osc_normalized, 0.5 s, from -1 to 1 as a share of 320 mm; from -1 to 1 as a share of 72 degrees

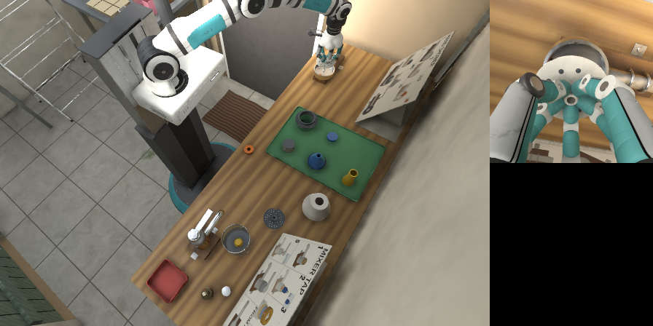R 450 598 129, 0 -1 -100, 68 73 -1, 11, tips 0 -14 145, 13 -4 146, 8 10 145, -8 10 146, -13 -4 145. Base. Camera 721 -396 1066, -30 33 -90, 84 54 -8

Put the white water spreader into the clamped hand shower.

[0.002, 0.012, -0.010, 0.000, 0.000, 0.000, 1.00, 0.000, 0.000, 0.000, 0.000, 0.000, 0.000, 0.001, 0.003, 0.004, 0.000, 0.000, 0.000, 0.000, 0.000, 0.000, 0.000, 0.000, 0.000]
